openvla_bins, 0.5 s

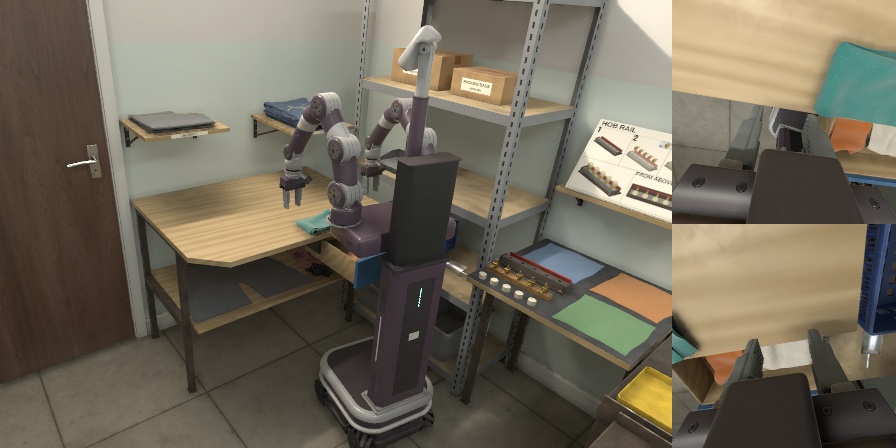R 164 -162 2280, -2 92 39, 78 -23 58, 51. L -181 -83 1988, -7 89 44, 78 -23 58, 45. Base. Camera 1744, 6 -90 -43

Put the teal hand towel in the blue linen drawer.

128 128 127 128 128 128 138 128 128 127 128 128 128 122 102 177 149
